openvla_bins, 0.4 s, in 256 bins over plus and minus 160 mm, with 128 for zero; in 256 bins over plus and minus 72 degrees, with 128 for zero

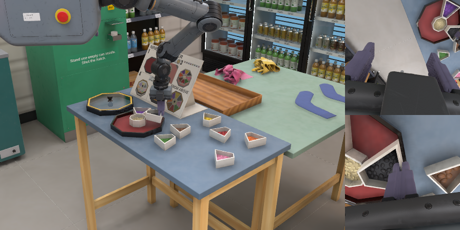R -51 -12 1791, 0 91 42, 99 5 -11, 2. L -372 -344 1646, 0 91 42, 100 -4 9, 94. Base. Camera 1674, 0 -91 -42

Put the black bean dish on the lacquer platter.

126 144 136 128 128 128 0 128 128 128 128 128 128 255 128 128 128
